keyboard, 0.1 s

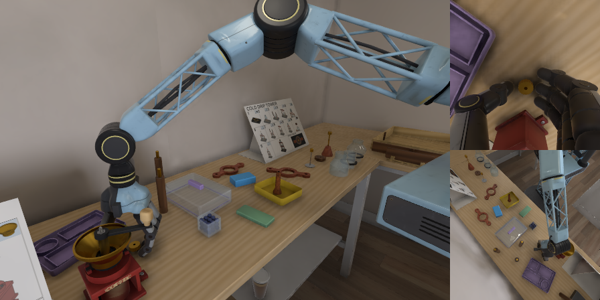R -249 443 523, 0 100 0, 100 0 4, 38, tips 0 -32 176, 30 29 178, 0 29 178, -30 30 178. Camera 467, 0 34 94, 100 1 0

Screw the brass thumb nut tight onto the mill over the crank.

> r1 x18 thumb 0 4 0 index 0 -3 0 middle 0 -3 0 ring 0 -3 0
